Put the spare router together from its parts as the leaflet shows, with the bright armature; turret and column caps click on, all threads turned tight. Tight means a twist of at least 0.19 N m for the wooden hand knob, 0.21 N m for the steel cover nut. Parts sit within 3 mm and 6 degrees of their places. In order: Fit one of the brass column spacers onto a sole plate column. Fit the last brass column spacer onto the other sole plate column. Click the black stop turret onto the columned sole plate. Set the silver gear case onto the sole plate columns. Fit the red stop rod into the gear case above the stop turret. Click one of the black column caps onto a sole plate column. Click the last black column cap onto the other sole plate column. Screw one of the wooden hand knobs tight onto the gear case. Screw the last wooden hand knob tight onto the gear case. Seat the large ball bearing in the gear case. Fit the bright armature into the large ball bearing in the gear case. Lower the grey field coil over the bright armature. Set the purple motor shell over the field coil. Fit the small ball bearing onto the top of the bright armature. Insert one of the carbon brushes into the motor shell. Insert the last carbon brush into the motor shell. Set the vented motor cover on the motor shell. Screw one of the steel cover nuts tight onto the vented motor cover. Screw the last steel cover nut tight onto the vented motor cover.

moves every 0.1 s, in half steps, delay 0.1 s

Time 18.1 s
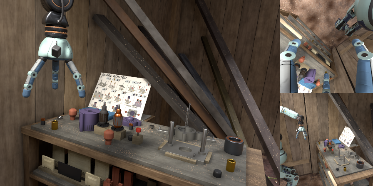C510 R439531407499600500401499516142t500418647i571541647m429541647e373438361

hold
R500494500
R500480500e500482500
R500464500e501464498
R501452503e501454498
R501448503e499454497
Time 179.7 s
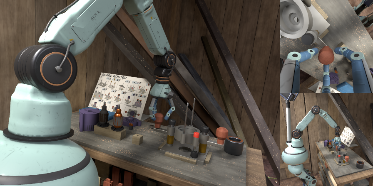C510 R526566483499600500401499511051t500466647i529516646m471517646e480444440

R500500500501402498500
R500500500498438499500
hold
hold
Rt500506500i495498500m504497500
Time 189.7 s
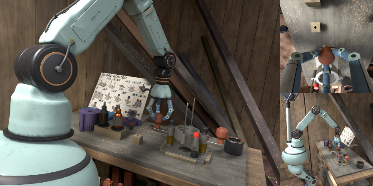C510 R526567483500600499594501533036t500474645i523513646m478513645e480444441

R499498502500612500500
R499498502500612500500
R500498500500612500500
R500498500500612500500
R500500500500612500500
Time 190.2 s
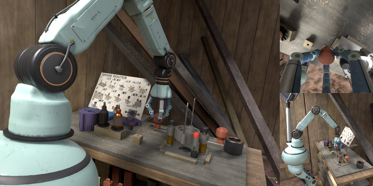C510 R526567483499600500583500444036t500474645i523513646m478513645e480444441

R500500500500612500500
R500498500500614500500
R500498500500612500500t500514494i481489490m517490491
R500498500500612500500t500505499i493496498m506496498
R500498500500604500500t500499500i501500500m499500500
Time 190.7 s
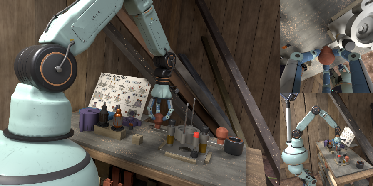C510 R526567483499600500482499402036t500474645i523513646m478513645e480445441

R500498500500564500500t500497500i502502500m497501500
R500500500500524500500t500496500i503502500m497502500
hold
Ri503502500m498501500
R500500500500492500500t500498500m497501500
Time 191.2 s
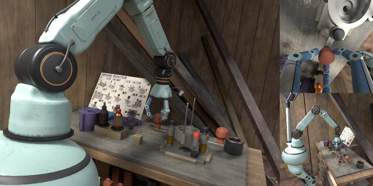C510 R526567483499600500445499416044t500469646i526515646m474515646e480444441

R500500500500456500500
R500500500500418500500t500498500i501501500
R500500500500400500500m499501501
R500500500500396500500
R500500500500396500500
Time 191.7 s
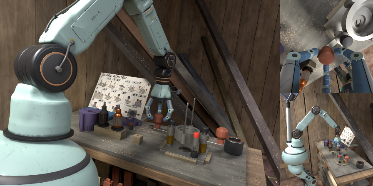C510 R526567483499600500493500400050t500467646i529517646m471516646e480445441

R500500500500396500500
R500500500500396500500
R500500500500394500500
R500500500500396500500
R500500500500396500500
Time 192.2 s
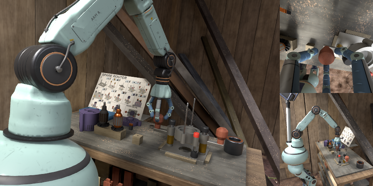C510 R526567483500600499579500438051t500466646i529517646m471517647e480445441

R500500500500396500500
R500500500500396500500
R500500500500396500500
R500500500500396500500
R500500500500396500500
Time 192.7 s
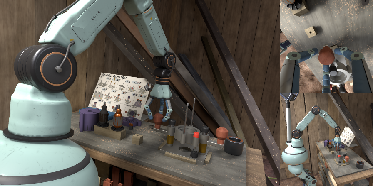C510 R526567483500600500595500531051t500466646i529517646m471517647e480444441

R500500500500394500500
R500500500500396500500
R500500500500398500500
R500500500500398500500
R500500500500394500500
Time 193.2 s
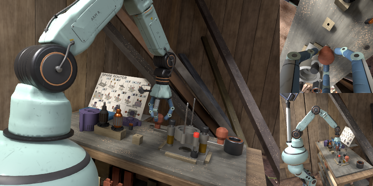C510 R526567483499600500519500598051t500466646i529517646m471517647e480444441

R500500500498396499500
R500500500499396497500
R500500500500396500500
R500500500500394500500
R500500500500396500500
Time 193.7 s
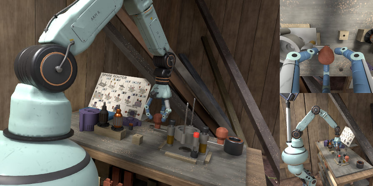C510 R526567483500600500437500577051t500466646i529517646m471517647e480444441

R500500500500396500500
R500500500500396500500
R500500500500396500500
R500500500500398500500
R500500500501402498500
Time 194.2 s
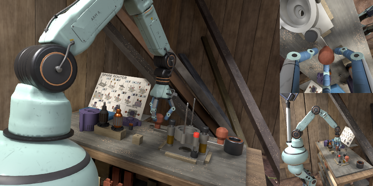C510 R526567483499600500400499491051t500466646i529517646m471517647e480444441

R500500500501440498500
R500500500500478500500
hold
R500500500500500500500t500505501i495497501m505497500
Rt500511501i490494501m511494500
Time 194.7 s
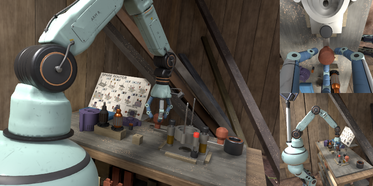C510 R526567483499600500415500447051t500466646i529517646m471517647e480444441

Rt500511500i490494500m511494500
Rt500503499i495497498m504497499
Rt500510495i486492493m513492493
Rt500518491i477486486m523487486
R500500500500508500500t500522490i473485484m526485484
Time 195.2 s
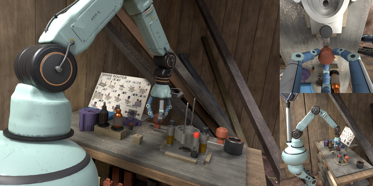C510 R526567483500600500415500447038t500473647i523513647m477513647e480444441

R500498500500546500500
R500498500500588500500i474485485
R500498500500606500500
R500498500500612500500
R500498500500612500500
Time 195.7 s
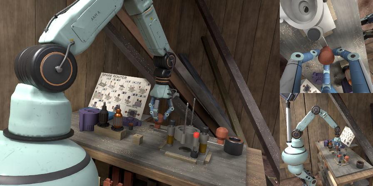C510 R526567483500600500400500509036t500474646i523513646m478513646e480444441

R500498500500612500500
R500498500502612501500
R500500500502612501500
R500500500500612500500
R500498500500612500500
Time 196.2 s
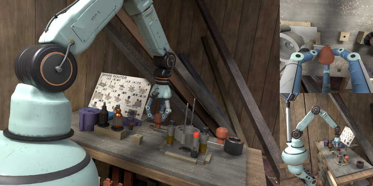C510 R526567483500600500458500591036t500474646i523513646m478513646e480444441

R500498500502612501500
R498498499502612501500m524484485
R498498499500612500500
R500498500500612500500
R499498502502612501500
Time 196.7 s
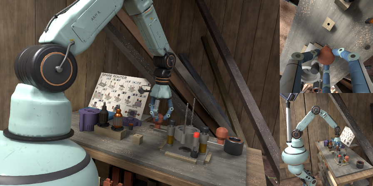C510 R526567483500600500548500588036t500474646i523513646m478513646e480444441

R500498500502612501500
R498498499500614500500
R497498501500612500500
R499498502500612500500
R500498500500612500500
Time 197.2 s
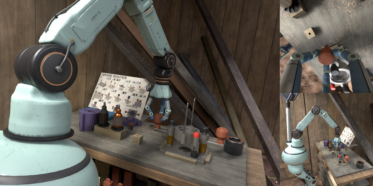C510 R526567483500600499600500503036t500474646i523513646m478513646e480445441

R500498500500610500500
R500498500501610498500
R499498502501612498500
R499498502500614500500
R500498500500614500500
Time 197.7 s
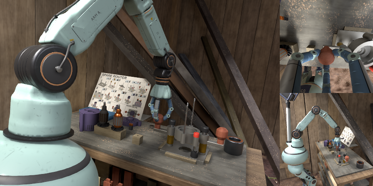C510 R526568483500600500553500415036t500474646i523513646m478513646e480445441

R500498500500612500500t500516493i480488490m519487490
R500498500500610500500t500506498i493496497m507495497
R500498500500604500500t500499500i501501500m499501500
R500498500500566500500t500497500i502502500m497502500
R500500500t500495500i504502500m496502500
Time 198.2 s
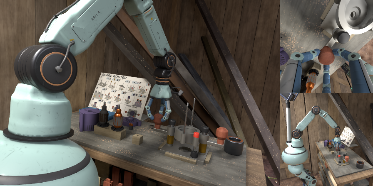C510 R526567483499600500456499410039t500473647i524514647m477514646e480445441

Rt500494500i506503500m494502500
Rt500496500i504502500
R500500500500492500500m497501500
R500500500500456500500
R500500500500418500500
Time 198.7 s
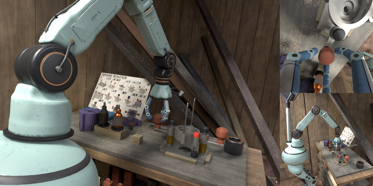C510 R526567483499600500448499415051t500466647i529517647m471517647e480445441

R500500500500398500500
R500500500500394500500
R500500500500394500500
R500500500500394500500
R500500500500394500500
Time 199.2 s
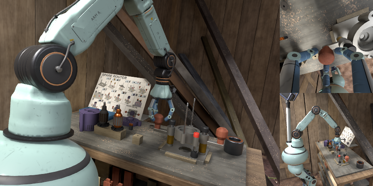C510 R526567483499600500534500406052t500466646i529517647m470517647e480445441

R500500500500394500500
R500500500500394500500
R500500500500396500500
R500500500500394500500
R500500500500392500500
